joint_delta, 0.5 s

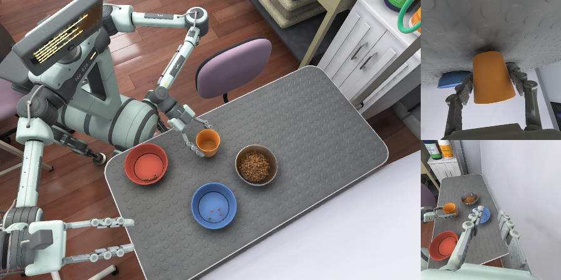R joints 84 62 -14 82 -91 101 -2, 568 -435 1204, 74 44 -51, 43 -89 -15, 36. L joints 92 21 -91 114 36 -80 -97, 609 -69 887, 80 -21 -56, 26 97 1, 75. Torso joints 260. Camera 734 -391 1779, -13 35 -93, 93 37 1

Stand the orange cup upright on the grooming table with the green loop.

L486500488500480505509520
